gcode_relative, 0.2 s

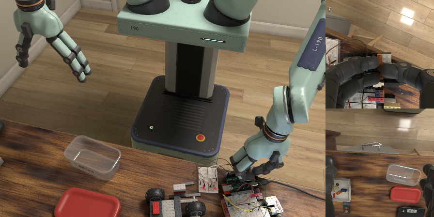R 637 -243 277, 0 0 -100, 0 100 0, 152, tips 0 -92 177, 15 90 178, -15 90 178. L 665 330 32, 5 -11 -99, -43 90 -12, 1, tips 0 13 158, 15 -10 161, -15 -10 161. Camera 1178 216 800, -66 -19 -73, -27 96 -1

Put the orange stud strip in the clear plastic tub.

T1 G91 G1 X-0.1 Y-0.2 Z0.0
T2 G91 G1 X-0.3 Y-0.1 Z1.3 A-2.6 B-1.2 C0.0 S0.0
